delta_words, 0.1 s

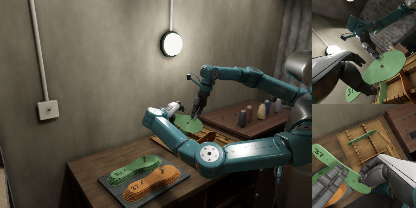R 182 377 991, -46 72 -52, 31 68 66, 0, tips 15 41 124, 24 54 125, 6 55 125. L 105 380 979, 32 70 64, -42 70 -57, 80, tips 15 1 125, 24 -94 126, 6 -95 125. Base. Camera 614, 0 30 95, 100 0 0

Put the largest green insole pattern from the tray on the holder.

R right 0 tipaway 0 open 1t502517493i497490496m500493497 L down 1 away 1 tipaway 0 close 2t500498500i500502500m500502500 B500500500
